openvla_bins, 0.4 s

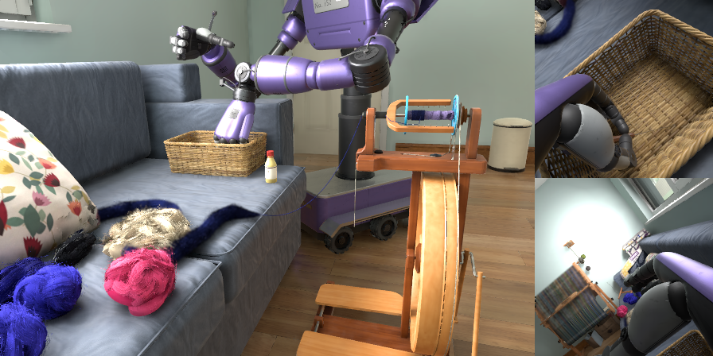R -233 -534 1510, 59 39 -71, -79 9 -61, 168, tips 26 -18 216, 37 182 218, 7 183 219, -22 184 213, -49 181 180. L -136 -79 1566, 9 75 66, 47 -62 63, 0, tips 29 -66 195, 32 -93 199, 12 -79 110, -17 -75 99, -39 -73 89. Camera 885, -4 -95 -29

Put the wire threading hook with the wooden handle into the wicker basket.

128 128 128 128 128 128 255 128 128 128 128 128 128 128 128 128 128 128 128 128 128 128 129 139 131 128 128 128 0 128 128 128 128 128 128 128 128 128 128 128 128 128 128 128
